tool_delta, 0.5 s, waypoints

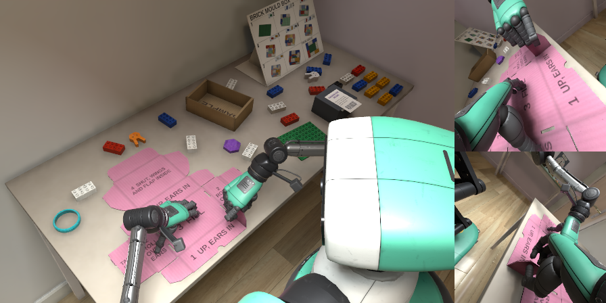R 77 902 607, -10 99 3, -74 -5 -67, 5, tips 17 32 105, 18 62 106, 6 44 68, -10 41 61, -22 40 55. L -91 941 569, -5 100 5, -62 1 -79, 96, tips 15 29 113, 20 -122 114, 4 -124 113, -13 -122 111, -28 -117 92. Base. Camera 945, 4 73 69, 100 -5 0

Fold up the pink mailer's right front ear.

R498488502506502495495t501508498i501492499m500500499r500501499l500500499 L502503517497501500500t501492504i500505503m500503503r500500500l500499499 B500500500
